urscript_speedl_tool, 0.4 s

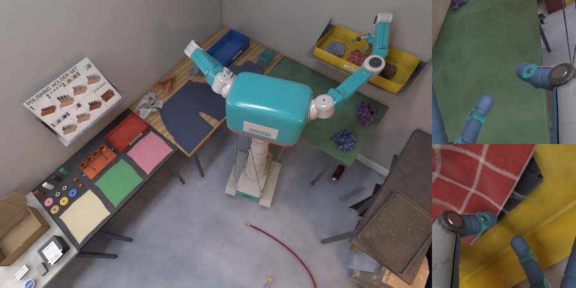R 846 1109 1183, 13 98 12, 63 -18 75, 24, tips 0 -19 122, 96 0 109, 0 19 123, -96 0 108. L 137 1357 1125, 84 44 -31, -26 -18 -95, 36, tips 0 25 123, 95 0 110, 0 -25 123, -97 0 108. Base. Camera 2350, -7 89 45, 100 8 0

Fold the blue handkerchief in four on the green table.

speedl(in_tool([0.000, -0.010, -0.029, 0.04, 0.01, 0.00]), a=5) # right
rq_move(206) # right
set_thumb([0.000, 0.000, 0.000]) # right
set_index([0.000, 0.000, 0.000]) # right
set_middle([0.000, 0.000, 0.000]) # right
set_ring([0.000, 0.000, 0.000]) # right
speedl(in_tool([0.000, 0.000, 0.000, 0.00, 0.00, 0.00]), a=5) # left
rq_move(181) # left
set_thumb([0.000, 0.000, 0.000]) # left
set_index([0.000, 0.000, 0.000]) # left
set_middle([0.000, 0.000, 0.000]) # left
set_ring([0.000, 0.000, 0.000]) # left
set_base([0.000, 0.000, 0.000])
